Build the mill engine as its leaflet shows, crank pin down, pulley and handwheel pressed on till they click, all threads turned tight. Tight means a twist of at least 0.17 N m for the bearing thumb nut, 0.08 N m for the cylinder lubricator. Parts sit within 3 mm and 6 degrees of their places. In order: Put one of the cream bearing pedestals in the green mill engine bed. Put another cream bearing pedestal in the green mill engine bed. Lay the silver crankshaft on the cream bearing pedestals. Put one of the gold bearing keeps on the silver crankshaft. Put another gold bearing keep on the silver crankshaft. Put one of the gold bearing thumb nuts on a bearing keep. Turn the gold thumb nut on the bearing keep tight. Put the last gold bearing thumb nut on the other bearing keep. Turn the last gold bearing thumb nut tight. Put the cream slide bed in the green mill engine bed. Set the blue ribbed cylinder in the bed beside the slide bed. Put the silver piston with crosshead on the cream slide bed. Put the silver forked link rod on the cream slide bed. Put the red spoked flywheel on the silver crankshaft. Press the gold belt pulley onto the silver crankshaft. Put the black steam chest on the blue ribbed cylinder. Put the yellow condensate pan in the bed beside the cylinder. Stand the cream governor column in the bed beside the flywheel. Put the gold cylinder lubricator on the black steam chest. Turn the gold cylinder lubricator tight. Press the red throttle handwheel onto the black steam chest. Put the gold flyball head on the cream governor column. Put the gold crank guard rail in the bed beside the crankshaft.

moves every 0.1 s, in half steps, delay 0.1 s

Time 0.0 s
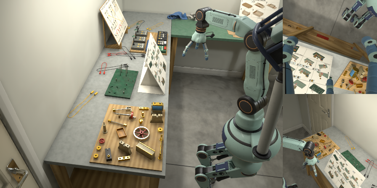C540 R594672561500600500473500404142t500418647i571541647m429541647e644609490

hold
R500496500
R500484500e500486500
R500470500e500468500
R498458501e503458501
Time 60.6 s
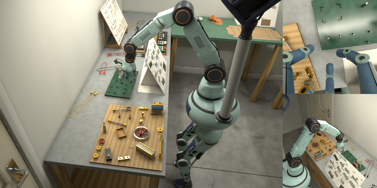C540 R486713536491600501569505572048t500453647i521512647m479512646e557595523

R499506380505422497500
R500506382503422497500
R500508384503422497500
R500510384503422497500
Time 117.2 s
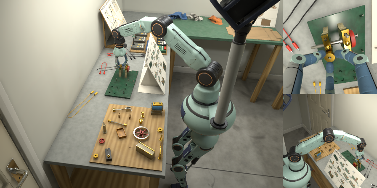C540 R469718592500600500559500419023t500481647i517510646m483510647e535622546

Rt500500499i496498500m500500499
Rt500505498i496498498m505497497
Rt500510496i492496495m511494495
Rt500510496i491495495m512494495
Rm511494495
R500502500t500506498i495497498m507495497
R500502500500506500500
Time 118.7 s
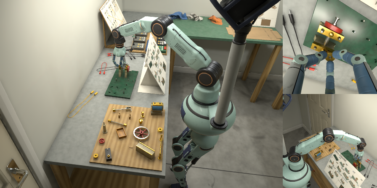C540 R469718592500600500468500405016t500484646i514507646m486509646e535622546

R498504501499608498500
R498504501498608501500
R499504502498606501500
R501504502500606500500
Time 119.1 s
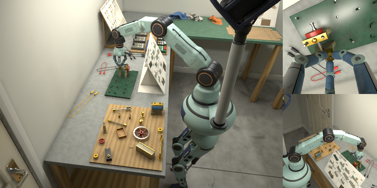C540 R469718592500600500409500458014t500485646i513506645m487508646e535622546

R501506502500608500500t500504498i494498498m505497497
R500506500498606501500t500504498i493497497m506496497
R501506502498606501500t500504498i492497497m507496497
R501506502500608500500t500504498i491497496m508495496
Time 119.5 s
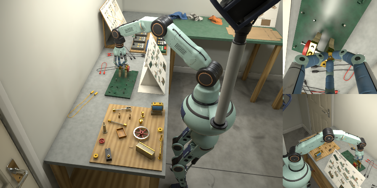C540 R469717592500600500406500535011t500488644i514506645m488507645e535622546

R501506502500608500500t500505498i489496495m509495495
R500506500498606501500
R501506502498606501500t500506497i487495494m511494494
R501506502500606500500
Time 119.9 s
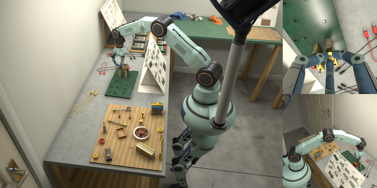C540 R469717592500600500470500595011t500489645i514505645m488507645e535622546

R501506502500606500500
R501506502500606500500
R501506502500608500500
R501506502500606500500
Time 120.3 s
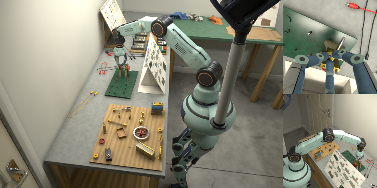C540 R469718592500600500538500592011t500488645i514505645m488506645e535622546

R499506502500606500500
R499506502500606500500
R501506502500608500500
R501506502500602500500
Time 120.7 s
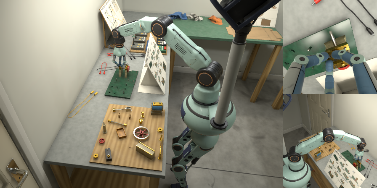C540 R469718592500600500593500538011t500488645i513505645m488506645e535622546

R501506502500584500500
R501506502500564500500
R501506502500534500500
hold
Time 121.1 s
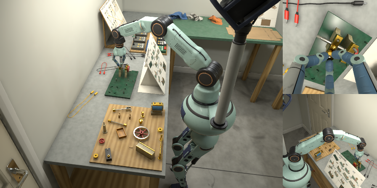C540 R469718592500600500596500473011t500488645i513505645m488506645e535621546

hold
R500500500
hold
hold
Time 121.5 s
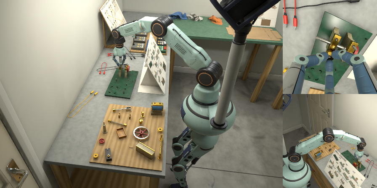C540 R469718592500600500596500471011t500488645i513505645m488506645e535621546

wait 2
Rt500503498i492498496m507497496
Rt500495500i500503499m499502499
Rt500489502i507506501m492506501
Rt500488503i508507502m491507502
Rt500492502
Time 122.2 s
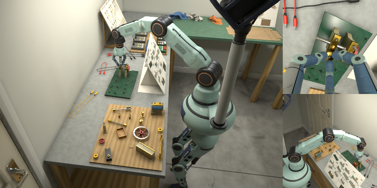C540 R469718592500600500596500471022t500480646i516509645m484509645e535621546

hold
hold
R500502500500498500500
R501504502500480500500
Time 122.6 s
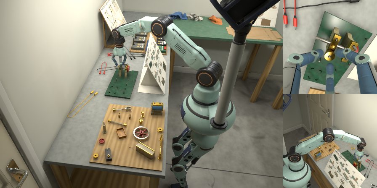C540 R469718592500600500596500471033t500475647i521512647m479512647e535621546

R501504502500456500500
R501504502500430500500
R500502500500412500500
R500500500500404500500
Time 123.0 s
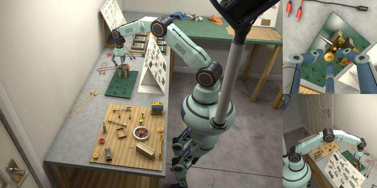C540 R469718592500600500600500502033t500475647i521512647m479513647e534622546

R500500500502402499500
R500500500502402499500
R500500500499402498500
R500500500499402498500
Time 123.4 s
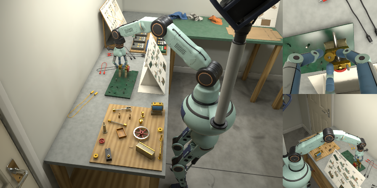C540 R469718592500600500572500569033t500475647i521512647m479513647e534622546

R500502500500400500500
R500500500500400500500
R500500500500402500500
R500500500500400500500
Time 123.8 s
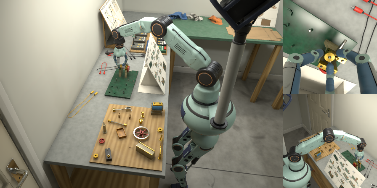C540 R469718592500600500505500600033t500475647i521512647m479513647e534622546

R501500502500400500500
R500500500500402500500
R500500500500402500500
R500500500502400499500
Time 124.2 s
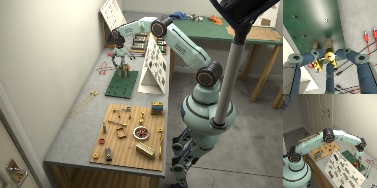C540 R468718592500600500428500570033t500475647i521512647m479513647e534622546

R500500500502402499500
R500500500500402500500
R500500500500400500500
R500500500500402500500
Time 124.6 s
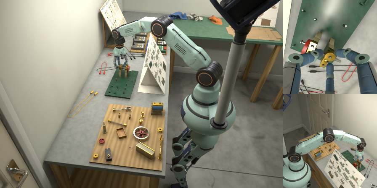C540 R468718592500600500401500512033t500475647i521512647m479513647e534622546

R500500500502404499500
R500500500502416499500
R500500500500438500500
R500500500500464500500
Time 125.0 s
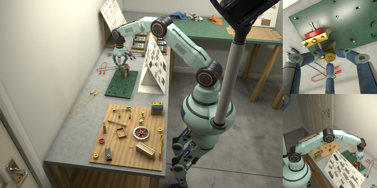C540 R468718592500600500416500445033t500475647i521512647m479513647e535622546

hold
hold
Rt500506500i495497500m504497500
hold
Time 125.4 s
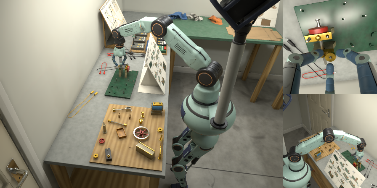C540 R468718592500600500426500432033t500475647i521512647m479513647e535622546

Rt500506500i495497500m505497500
Rt500506500i495497500m505497500
Rt500506500i499499500m505497500
Rt500502499i498499499m501499499
